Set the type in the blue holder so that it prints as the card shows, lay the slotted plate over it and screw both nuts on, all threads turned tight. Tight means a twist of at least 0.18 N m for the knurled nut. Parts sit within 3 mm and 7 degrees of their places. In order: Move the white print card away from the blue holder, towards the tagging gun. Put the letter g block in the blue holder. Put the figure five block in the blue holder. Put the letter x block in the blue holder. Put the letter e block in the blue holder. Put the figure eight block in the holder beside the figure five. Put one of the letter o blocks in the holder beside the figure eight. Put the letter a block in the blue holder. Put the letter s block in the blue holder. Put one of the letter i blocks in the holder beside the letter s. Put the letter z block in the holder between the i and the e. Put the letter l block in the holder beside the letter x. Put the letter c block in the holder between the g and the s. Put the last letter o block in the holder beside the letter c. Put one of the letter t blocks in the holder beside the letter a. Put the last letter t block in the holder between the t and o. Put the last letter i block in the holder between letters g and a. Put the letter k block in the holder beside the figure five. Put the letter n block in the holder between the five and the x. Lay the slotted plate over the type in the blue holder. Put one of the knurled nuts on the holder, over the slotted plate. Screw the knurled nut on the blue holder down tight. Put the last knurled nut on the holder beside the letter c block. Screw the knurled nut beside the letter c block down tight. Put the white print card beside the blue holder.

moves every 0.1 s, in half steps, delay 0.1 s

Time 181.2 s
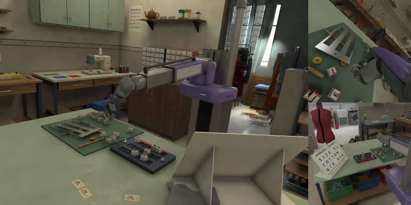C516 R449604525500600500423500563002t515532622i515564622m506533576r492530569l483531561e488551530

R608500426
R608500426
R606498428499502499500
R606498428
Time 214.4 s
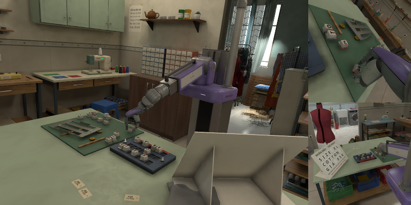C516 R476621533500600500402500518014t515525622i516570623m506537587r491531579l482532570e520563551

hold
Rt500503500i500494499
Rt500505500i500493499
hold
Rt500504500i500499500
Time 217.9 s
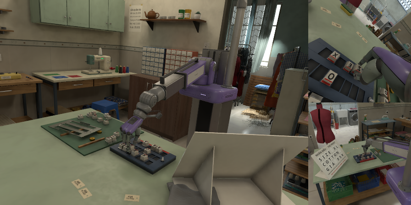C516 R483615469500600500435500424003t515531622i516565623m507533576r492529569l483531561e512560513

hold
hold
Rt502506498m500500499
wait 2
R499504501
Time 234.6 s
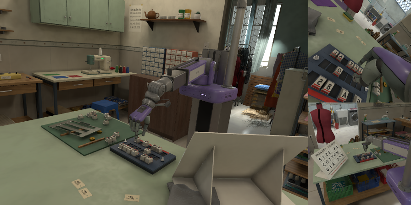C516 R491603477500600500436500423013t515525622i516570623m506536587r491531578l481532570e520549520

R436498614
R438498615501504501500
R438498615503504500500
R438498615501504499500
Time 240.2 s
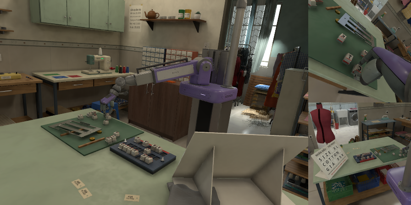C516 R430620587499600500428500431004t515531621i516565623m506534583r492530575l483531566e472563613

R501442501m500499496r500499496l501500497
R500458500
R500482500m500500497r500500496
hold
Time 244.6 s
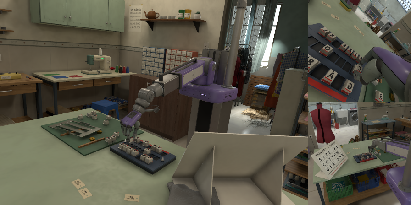C516 R481615488500600500437500422003t515531622i515565622m507533576r492529569l483531561e510559532

R500510500500502500500
R501510501
R501508501
R500506503
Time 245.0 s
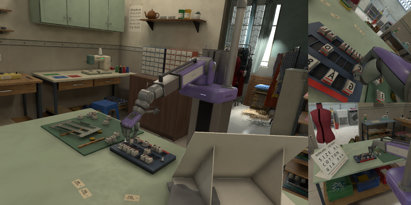C516 R481617488500600500436500423003t515531622i515565622m507533576r492529569l483531561e510561531

R500506503
R500504503
R500504503
hold
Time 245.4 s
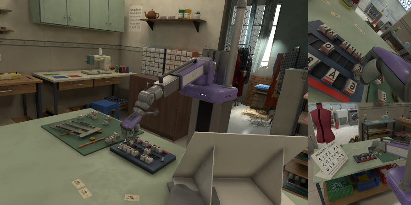C516 R481619488500600500436500423003t515531622i515566623m507533576r492529569l483531561e510562532

hold
hold
Rt500502500i501497500r500500499
Rt500499500i500499500r500500501l500500501
Ri500501500r499500500l500500499
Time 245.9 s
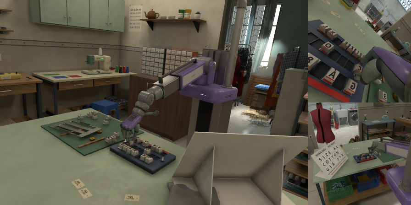C516 R481619488500600500436500423003t515531622i515566623m507533576r492529569l483531561e510563532

Rr500500499l500500499
Rt500499500i500501500r500500499l501500500
Rt500498500i500501500l500500501
Ri500502500
Rt500498500i500502500
R500498500
hold
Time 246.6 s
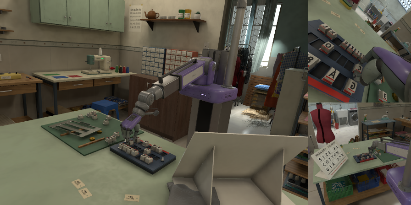C516 R481619488500600500436500423008t515528622i515569623m507533575r492529569l482530561e510563532

Rt500497500i500501500m500501504r500501503l500501502
R500498503m500502508r499502505
Rl501500506
Rm500502507r499501506l500501507
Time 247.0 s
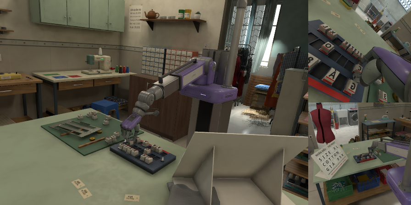C516 R481619488500600500436500423012t515525622i515570623m507534581r492531573l482531563e510563531

Rm500501503
R500496503m499501503r500500502
R500492503r500500501l500501502
R499486501m500501501
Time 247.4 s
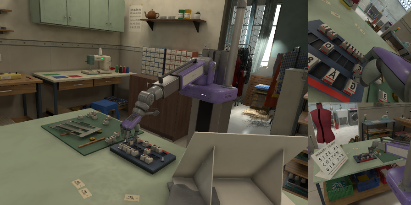C516 R481619488500600500436500423013t515525622i515570623m506536586r491531578l482532569e510563532

R499476501
R501464501l500500501
R497456503500494500500
R490452504500486500500
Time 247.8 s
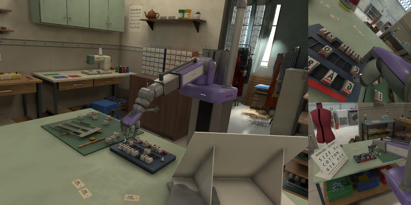C516 R481613488500600500437500423013t515525622i515570623m507536586r491531579l482532570e510559532

R479452507500472500500
R466458512500452500500
R455468512500436500500
R445480513499428499500
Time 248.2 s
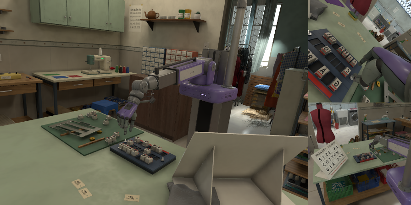C516 R476605490500600501458500409013t515525622i515570623m507536586r491531579l482532570e503551534

R442488514499422499500
R442496516499420499500
R442500516500420500500
R444502515500422500500
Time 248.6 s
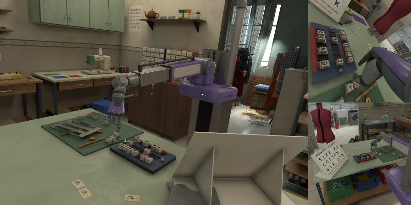C516 R464603492499600500513500401013t515525622i515570623m507536586r491531579l482532570e479549536

R446508515500426497500
R451518513500432497500
R462530510501448499500
R477538506501468499500
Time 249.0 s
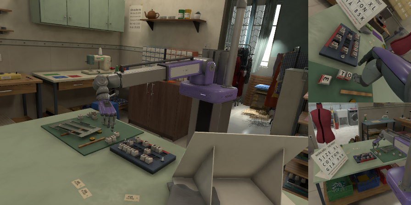C516 R453605494500600499560500420013t515525622i515570623m507536586r491531579l482532570e456551531

R490532504500486500500
R499516504500496500500
hold
hold
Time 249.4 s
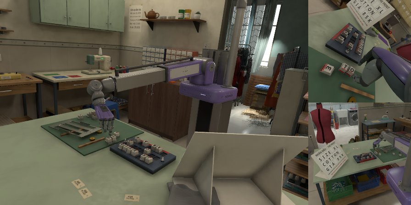C516 R451611495500600500567500426013t515525622i515570623m507536586r491531579l482532570e450557529

hold
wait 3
R506514503
R511530506
R509538506
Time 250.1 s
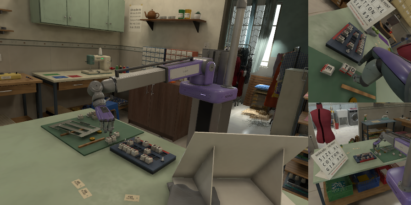C516 R452613495500600500567500426013t515525622i515570623m507536586r491531579l482532570e450558528

R504534504
R501526501
R501520501
hold
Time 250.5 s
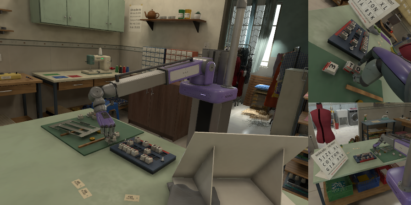C516 R453620496500600500567500426013t515525622i515570623m507536586r491531579l482532570e451564529

hold
hold
Rt500503500i499497500
Rt500505500i500496500
Ri500495499
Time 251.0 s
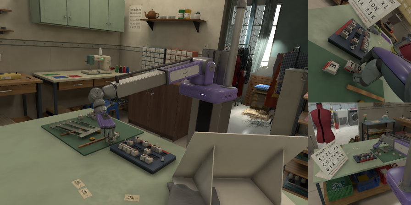C516 R453621496500600500567500426011t515526622i515568623m507536586r491531579l482532570e451566529

Rt500504500i501495499
Rt500504500
Rt500502499i500501500r500500499
Rt501505498i500498500m500498496r500499496l501500497
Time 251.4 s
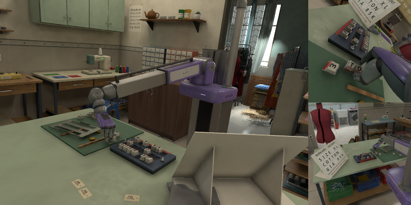C516 R453621496500600500567500426006t515530622i516565622m507537586r491531579l482532570e451566529

Rl501499496
R500490503t500503499i500495499m500498496r500499496
R500474503m500498496r500499496l501499496
R501454501t500503499i501495499m500498496r500499496
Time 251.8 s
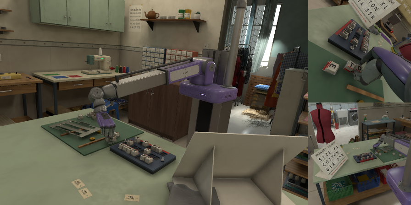C516 R453620496500600500567500426004t515531621i515565622m507534582r491530575l482531566e451565529

R501440501t500504499m500499496r500499496l501500497
R500446500m500499496r500499496l501500498
R500470503
Rm500500497r500500497
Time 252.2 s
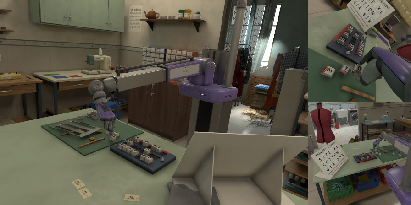C516 R453610496500600500567500426004t515530621i516565622m507533577r492529571l483531562e451557529

hold
hold
R510484498500512500500
R521470493500526500500
R539468488500544500500
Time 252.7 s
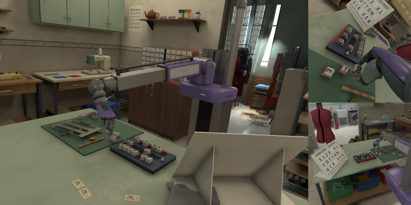C516 R453609495500600500565500424004t515530621i516565622m507533575r492529570l483531561e452555529

R551480485500560500500
R559488482500572500500
R563494481499578501500
R565498479499580501500
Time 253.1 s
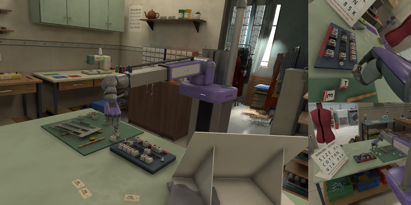C516 R463604492501600501530500405004t515530621i516565622m507533575r492529570l483531561e470551533

R566500478499580501500
R566500478499580501500
R565506479499580501500
R559522482499572501500
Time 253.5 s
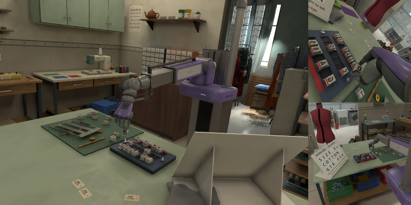C516 R476605487501600500473501404004t515530621i516565622m507533575r492529570l483531561e497551533

R549538484500558503500
R530546490501536501500t501505499r500500497
R511542497
R501528501500502500500
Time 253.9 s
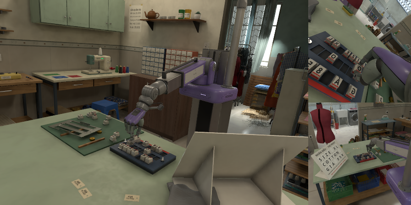C516 R486611484500600500437500423004t515530621i516565622m507533575r492529569l483531561e514556528

hold
hold
R500498503
hold
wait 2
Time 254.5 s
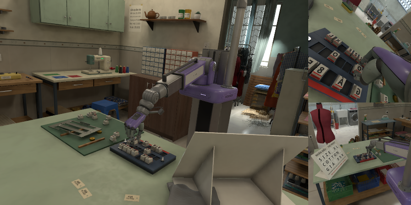C516 R486615484500600500436500423004t515531621i516565622m507533575r492529569l483531561e515559528

R500504503
R500510503500498500500
R500510503
R500506503
R500506503
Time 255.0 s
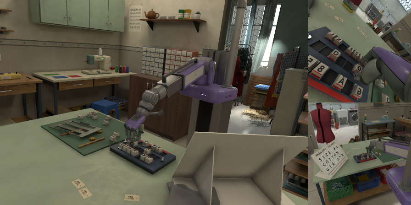C516 R486617484500600500437500423004t515531621i516565622m507533575r492529569l483531561e515561528

R500506503
R499506501
R501504501
R501502501
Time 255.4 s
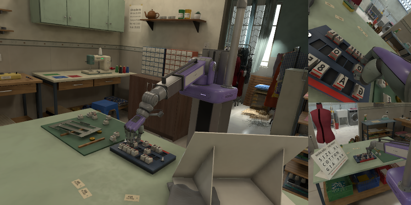C516 R486619484500600500437500423003t515531621i516566622m507533575r492529569l483531561e515562528

hold
hold
Rt501503500i500497500r500500499
Rt500501500i500499500l501500500
R499498501t500499500i500501500r499500500l500500499
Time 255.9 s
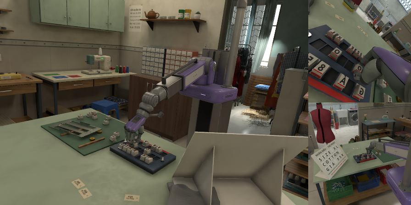C516 R486619484500600500437500423003t515531621i516566623m507533575r492529569l483531561e515563528

Rr499500500l500500501
Rt500499500i500501500r500500499l500500501
R500498503t500499500r501500500
Ri500501500
Ri500501500
Ri500501499
Ri500501499
Ri500501499
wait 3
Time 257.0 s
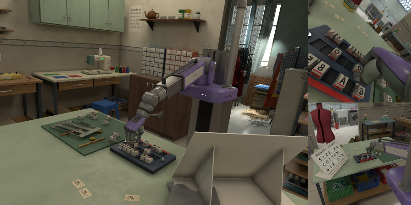C516 R486619484500600500437500423007t515529622i515568623m507533575r492529569l483531561e515563528

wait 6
R500496503
R500488503
R500480503t500498500m500500502r499500501l500500502
R500470500t500496500i500502500m500500505r499500503
R499462501500498500500m500502507r499502505l500500502
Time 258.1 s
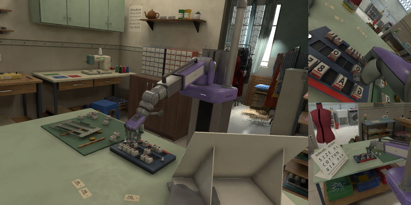C516 R486616484500600500437500423008t515528622i515568623m507533576r492529570l483531562e515561528

R494454506500492500500m500502507r500502505l500500502
R486450512500480500500m499502506r500501505l500502507
R471454519500460500500m500501503
R456460525500442500500m500501503r500500502l500502505
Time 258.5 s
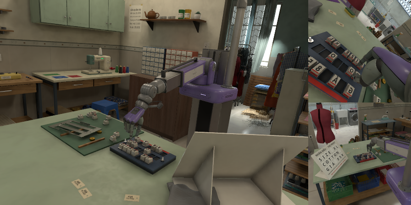C516 R484607485500600501445501417012t515525622i516570623m506535585r492531576l483531567e513554529

R448474530499430499500
R444486532499422499500l500500502
R441494535499420499500
R441498535499420499500
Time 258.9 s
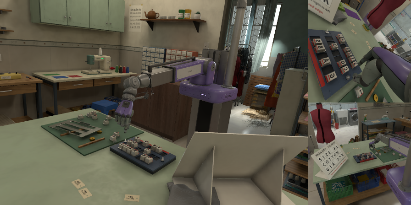C516 R474603491499600500493500400013t515525622i515570623m507536587r492531578l482532570e493549536

R441500535499418499500
R442502533501420499500
R445514530501426499500
R454526528501436499500
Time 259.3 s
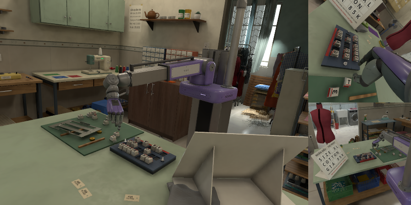C516 R462603497499600500548500412013t515525622i515570623m507536587r492531578l482532570e468550536

R469536520501456499500
R483538512501478499500
R494524506500492500500
hold
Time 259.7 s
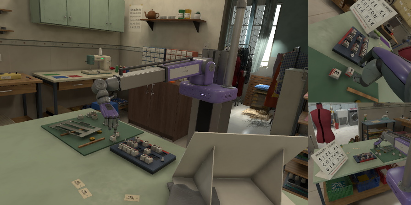C516 R456611500500600500570500428013t515525622i515570623m507536587r492531578l482532570e454556533

hold
hold
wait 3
R506514506
R510530507500502500500
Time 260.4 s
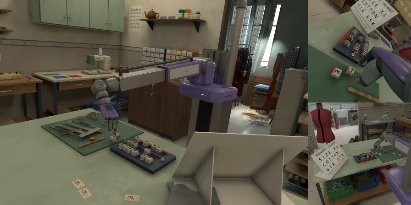C516 R456611500500600500570500428013t515525622i515570623m507536587r492531578l482532570e454557533

R509538506
R503536503
R501526501
R501520501
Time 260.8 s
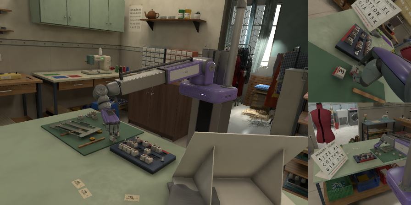C516 R457618501500600500569500428013t515525622i515570623m507536587r492531578l482532570e455563534

hold
hold
hold
R500498503t500503500i499497500
